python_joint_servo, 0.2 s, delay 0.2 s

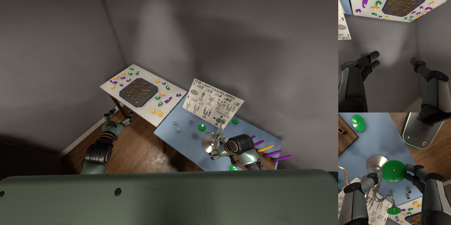R joints -31 25 128 24 -90 -96, 270 -292 980, 6 5 -100, -36 93 3, 48, tips 0 -35 145, 12 30 146, -12 29 146. L joints -36 12 136 0 -24 -90, 450 243 1176, 96 -8 -25, 13 98 17, 68, tips 0 43 146, 12 -41 147, -12 -42 147. Torso joints 935. Base. Camera 120 -2 1683, 54 -1 -84, -2 -100 0
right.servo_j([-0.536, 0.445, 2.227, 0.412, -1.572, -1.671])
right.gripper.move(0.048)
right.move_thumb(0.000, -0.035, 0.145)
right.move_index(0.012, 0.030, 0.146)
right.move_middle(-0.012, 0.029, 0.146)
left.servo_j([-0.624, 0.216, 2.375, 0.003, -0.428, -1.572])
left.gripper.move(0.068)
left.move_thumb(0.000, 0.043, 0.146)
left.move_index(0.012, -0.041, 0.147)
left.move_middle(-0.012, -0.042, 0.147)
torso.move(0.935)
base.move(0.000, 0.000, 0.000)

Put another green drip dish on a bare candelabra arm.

right.servo_j([-0.534, 0.427, 2.209, 0.398, -1.562, -1.687])
right.gripper.move(0.033)
right.move_thumb(0.000, -0.021, 0.142)
right.move_index(0.012, 0.020, 0.144)
right.move_middle(-0.012, 0.021, 0.144)
left.servo_j([-0.624, 0.217, 2.375, 0.002, -0.427, -1.570])
left.move_thumb(0.000, 0.044, 0.146)
